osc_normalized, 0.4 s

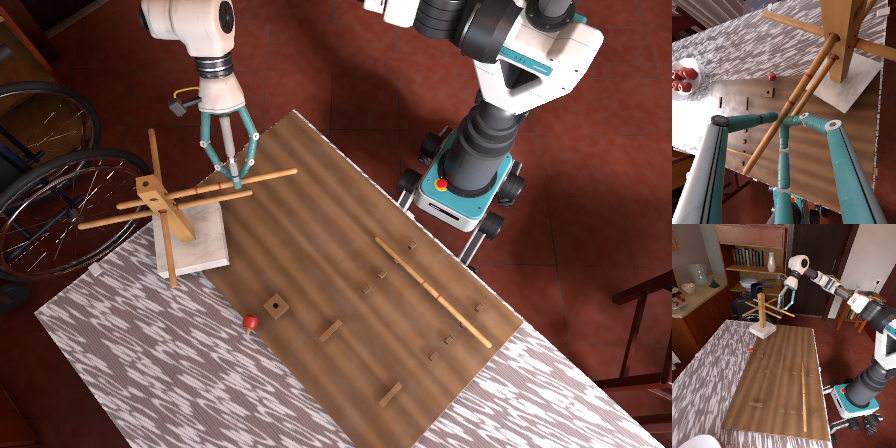R 618 -357 254, 43 32 -84, -57 -62 -53, 5, tips 0 -17 199, 3 3 198, -5 3 198. Base. Camera 875 24 1083, -31 -19 -93, -53 85 0

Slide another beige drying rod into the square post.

[0.282, -0.280, -0.008, 0.000, 0.000, 0.000, 0.94, 0.000, 0.000, 0.000, 0.000, 0.000, 0.000, 0.000, 0.000, 0.000, 0.000, 0.000, 0.000]
